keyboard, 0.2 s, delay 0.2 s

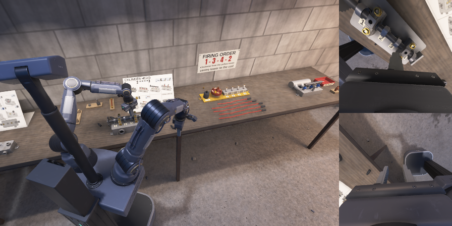R 51 852 746, 0 100 0, -27 0 -96, 40. L -297 886 950, 0 100 0, 64 0 77, 0. Base. Camera 1037, -1 68 73, 100 2 0

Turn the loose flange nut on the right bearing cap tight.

L> d14 f1 w17
